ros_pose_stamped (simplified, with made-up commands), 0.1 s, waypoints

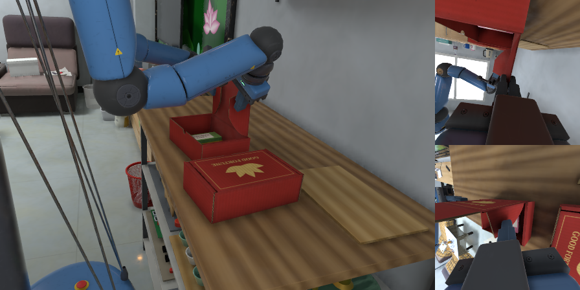R 493 -120 178, 23 56 -79, 14 -83 -55, 0. L 549 89 164, -10 -97 -24, 99 -10 0, 7. Base. Camera -57 -802 431, 53 75 -39, 83 -55 7
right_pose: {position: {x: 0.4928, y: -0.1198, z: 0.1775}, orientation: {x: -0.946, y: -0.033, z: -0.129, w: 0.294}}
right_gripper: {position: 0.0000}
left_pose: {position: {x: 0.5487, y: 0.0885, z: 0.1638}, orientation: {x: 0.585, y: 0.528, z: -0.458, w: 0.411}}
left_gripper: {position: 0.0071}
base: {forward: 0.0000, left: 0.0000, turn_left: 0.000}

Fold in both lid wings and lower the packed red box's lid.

right_pose: {position: {x: 0.4730, y: -0.1138, z: 0.1720}, orientation: {x: -0.946, y: -0.034, z: -0.128, w: 0.296}}
left_pose: {position: {x: 0.5410, y: 0.0887, z: 0.1635}, orientation: {x: 0.614, y: 0.498, z: -0.431, w: 0.435}}
left_gripper: {position: 0.0000}
base: {forward: 0.0001, left: 0.0007, turn_left: 0.000}
